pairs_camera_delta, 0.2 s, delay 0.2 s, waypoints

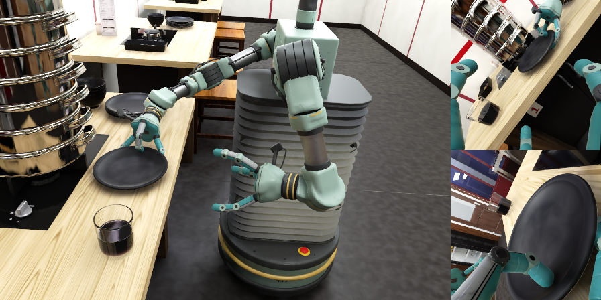R -261 8 1071, -14 70 -70, -1 71 71, 95, tips 0 23 104, 61 38 145, -61 38 146. L -2 65 903, -92 -11 38, 39 -18 90, 137, tips 0 76 147, 66 -38 147, -66 -38 147. Camera 603, 5 -86 -50

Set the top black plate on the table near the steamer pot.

R: position x=+5 y=-20 z=+30 rotation rx=-0.4 ry=+0.1 rz=+0.2 grip=+10 thumb thumb_x=+0 thumb_y=-45 thumb_z=+36 index index_x=+13 index_y=+5 index_z=+0 middle middle_x=-14 middle_y=+5 middle_z=+0 | L: position x=-31 y=-4 z=-28 rotation rx=+12.2 ry=-8.1 rz=-13.5 grip=-29 thumb thumb_x=+0 thumb_y=-14 thumb_z=+3 index index_x=-20 index_y=+12 index_z=+3 middle middle_x=+20 middle_y=+12 middle_z=+3
